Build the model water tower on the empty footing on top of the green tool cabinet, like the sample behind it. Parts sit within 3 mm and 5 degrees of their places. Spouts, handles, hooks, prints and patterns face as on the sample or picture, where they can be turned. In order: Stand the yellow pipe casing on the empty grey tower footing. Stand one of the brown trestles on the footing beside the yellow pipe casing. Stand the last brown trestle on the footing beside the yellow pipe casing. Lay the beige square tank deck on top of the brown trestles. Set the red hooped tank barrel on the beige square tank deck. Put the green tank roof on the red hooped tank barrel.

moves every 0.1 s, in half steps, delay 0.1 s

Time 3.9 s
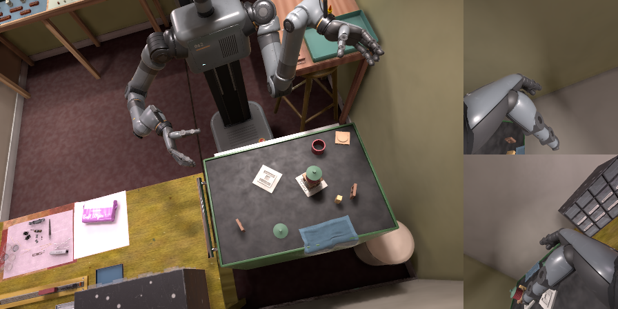C566 R425728352598507483482510402096t517487622i529606624m506607625r482607621e337766448 L562676395510498401405472491096t517513622i529394623m506393625r482393621e507756431

hold
R500496500 L500496500
R500486500e500486500 L500486500e500486500
R500472500e502470501 L500472500e499472502
R500458503e500458500 L500460503e499460502
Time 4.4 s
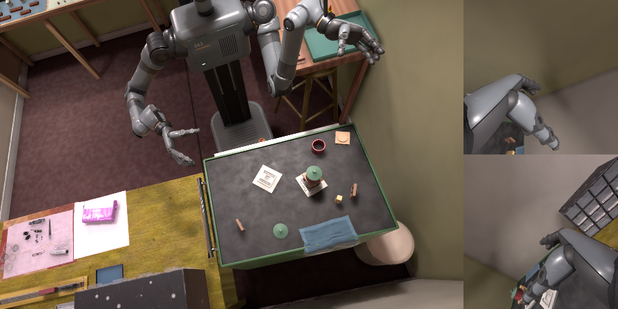C566 R425726352598507483482510402096t517487622i529606624m506607625r482607621e337765447 L562674395510498401405472491096t517513622i529394623m506393625r482393621e507755431

R500450503e498456496 L500450503e503452497
R500448500e498456493 L502446501e505448494
R500454500e500456497 L500452500e503454497
R500458500e500458500 L498458499e499458502
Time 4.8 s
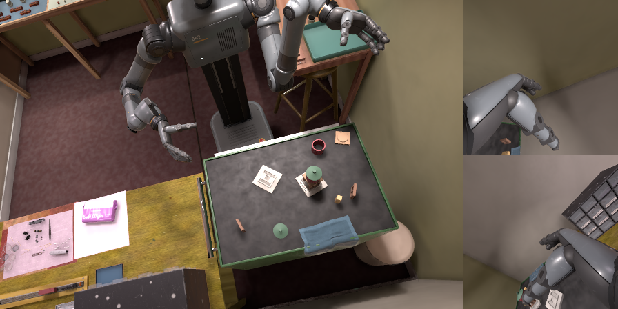C566 R425714352598507483482510402096t517487622i529606624m506607625r482607621e337753447 L562662395510498401405472491096t517513622i529394623m506393625r482393621e508742430

R500460500e500458500 L500462500e499460502
R500458500e500458500 L500460500e499460502
R500456500e500458500 L500456500e500458500
R500456500e500458500 L500456500e500456500
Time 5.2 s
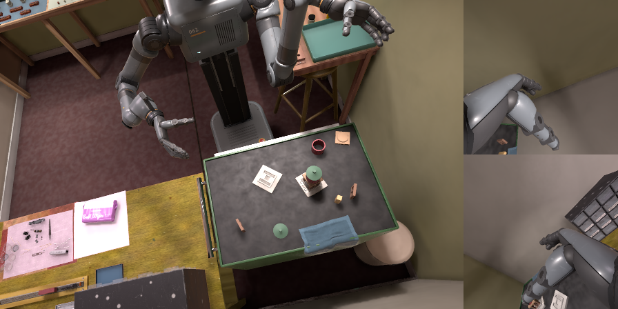C566 R425706352598507483482510402096t517487622i529606624m506607625r482607621e337747447 L562654395510498401405472491096t517513622i529394623m506393625r482393621e507736430

R500456500e500458500 L500458500e500456500
R500458500e500458500 L500460500e500458500
R500460500e500460500 L500460500e499460502
R500466500e502460504 L502464501e497464503
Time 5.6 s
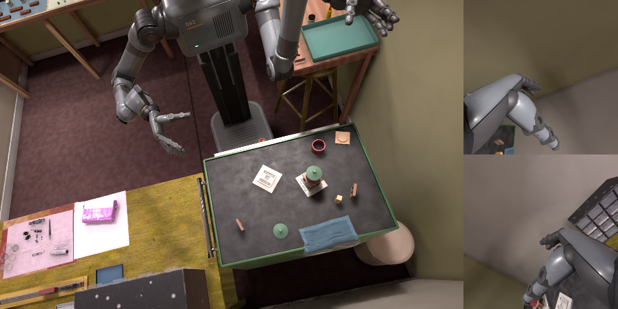C566 R425696352598507483482510402096t517487622i529606624m506607625r482607621e337735447 L562644395510498401405472491096t517513622i529394623m506393625r482393621e507724430

R502476501e502466510 L502476501e495474509
R502488501 L499488502
hold
L500500500
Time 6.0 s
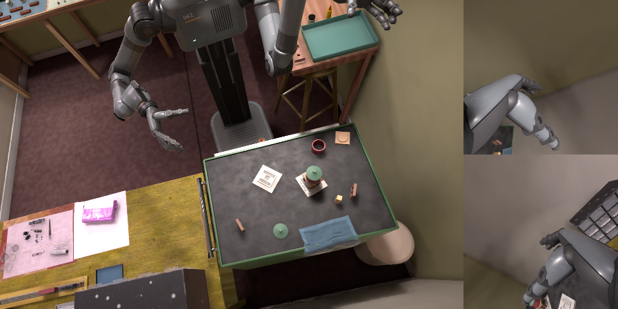C566 R426693352598507483482510402096t517487622i529606624m506607625r482607621e337731448 L562641395510498401405472491096t517513622i529394623m506393625r482393621e506721431

R498498499
hold
hold
B507500499
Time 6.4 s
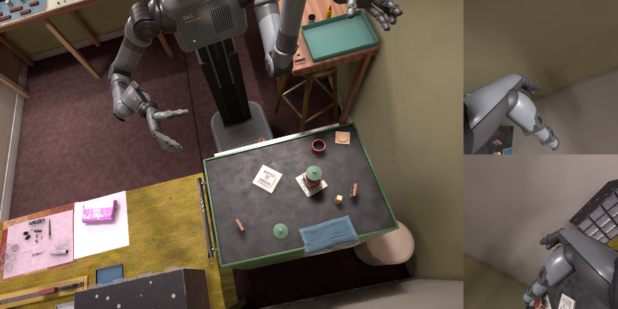C566 R425693352598507483482510402096t517487622i529606624m506607625r482607621e337731448 L562641395510498401405472491096t517513622i529394623m506393625r482393621e507721431

B521500498
B536500497
B547500496
B554500495
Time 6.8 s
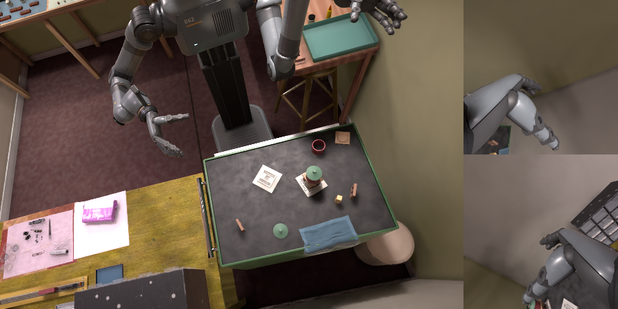C566 R427692344598506482481510402096t517487622i529606624m506607625r482607621e339731440 L564640387510497401404472492096t517513622i529394623m506393625r482393621e509721423

B555500495
B549500495
B538500496
B523500498
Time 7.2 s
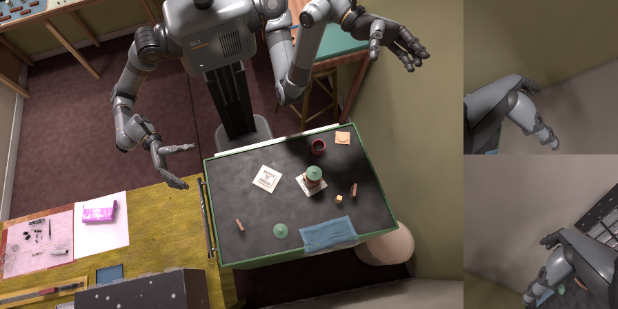C566 R432694319598507481480511403096t517487622i529606623m506607625r482607621e345731420 L570642359508498400404472492096t517513622i529394623m506393625r482393621e514721401

hold
hold
hold
hold
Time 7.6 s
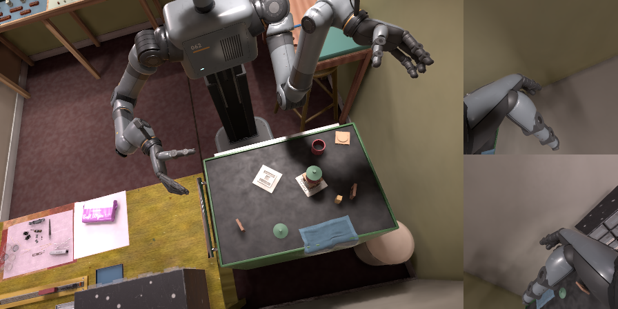C566 R432693318598507481480510403096t517487622i529606623m506607625r482607621e346731415 L570641358508498400404472493096t517513622i529394623m506393625r482393621e515721395

hold
hold
hold
hold
